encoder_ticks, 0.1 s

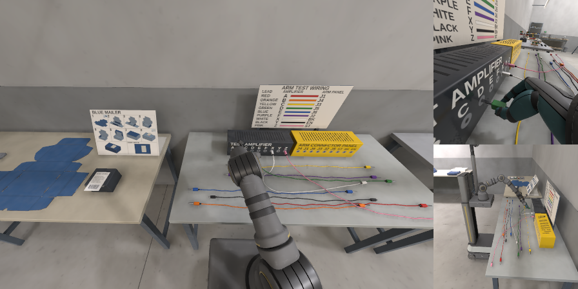R joints -23 63 -22 79 120 -33 -8, 650 -49 56, 63 -3 -78, -5 -100 0, 3, tips 13 29 105, 14 51 105, 5 38 53. Torso joints 585. Base. Camera 22 161 761, 71 2 -70, 3 -100 0
1787,2762,1799,2950,3413,1674,1961,3,13,29,105,14,51,105,5,38,53,585,0,0,2048

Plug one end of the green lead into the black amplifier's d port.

1787,2762,1799,2949,3413,1675,1961,0,14,39,101,15,41,102,5,38,53,585,0,0,2048
